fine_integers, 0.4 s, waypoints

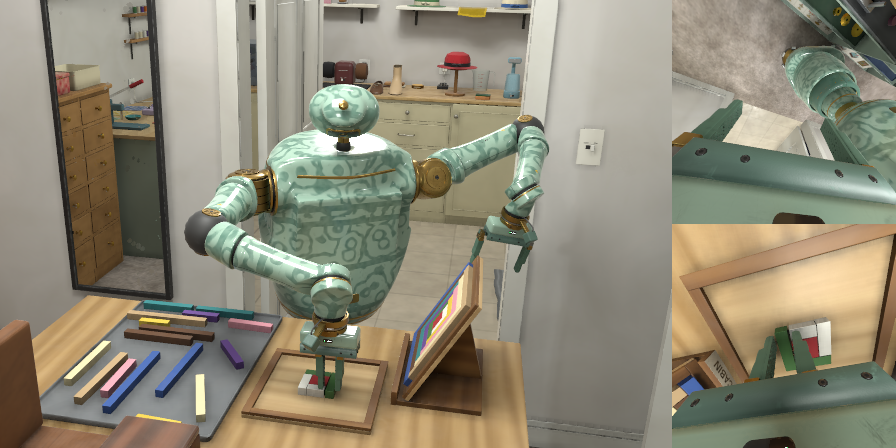R 563 -181 37, -1 1 -100, -50 -87 0, 23. L 259 361 111, -22 -15 -96, -21 -96 19, 110. Base. Camera 1737 -571 806, -89 30 -33, 31 95 2
56333,-18109,3748,-30288,8040,174,2347,25887,36122,11102,29318,-3483,-3081,11000,0,0,0

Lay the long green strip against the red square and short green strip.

54188,-20051,6127,-30708,6363,192,2347,25911,36115,11098,29316,-3483,-3085,11000,1,0,-1
